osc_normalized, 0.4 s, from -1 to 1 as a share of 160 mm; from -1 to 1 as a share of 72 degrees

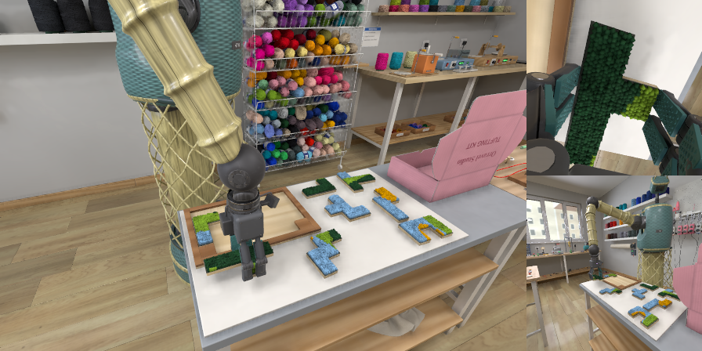R 555 -579 75, 1 0 -100, 73 -68 0, 78. Camera 774 -937 537, -38 77 -51, 90 44 -1

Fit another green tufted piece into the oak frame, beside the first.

[-0.429, 0.393, 0.032, -0.001, 0.002, 0.007, -0.19]
